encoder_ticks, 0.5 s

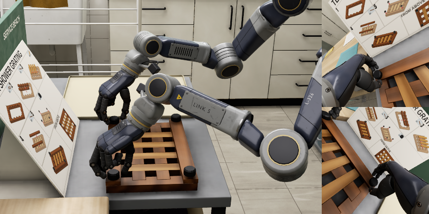R joints 31 42 -52 78 33 -68 -1, 599 -150 930, 0 -1 -100, 92 38 -1, 36, tips 14 22 124, 24 72 125, 7 72 125, -9 40 65, -21 39 60. L joints 31 48 -66 82 17 -75 47, 600 152 933, 0 -1 -100, -99 -15 0, 36, tips 15 -22 124, 24 -72 126, 7 -72 125, -10 -41 65, -21 -38 59. Torso joints 657. Base. Camera 580 1158 1545, -8 -91 -41, -100 8 2
2397,2526,1461,2939,2420,1273,2037,36,14,22,124,24,72,125,7,72,125,-9,40,65,-21,39,60,2398,2589,1293,2975,2245,1200,2577,36,15,-22,124,24,-72,126,7,-72,125,-10,-41,65,-21,-38,59,657,0,0,2048

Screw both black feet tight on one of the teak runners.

2330,2703,1492,2602,2887,1133,1242,31,15,26,124,23,71,125,7,70,125,-10,40,66,-21,39,59,2126,2655,1430,2745,2089,880,3130,31,15,-24,124,24,-70,126,7,-70,125,-10,-40,66,-21,-39,59,658,0,0,2048
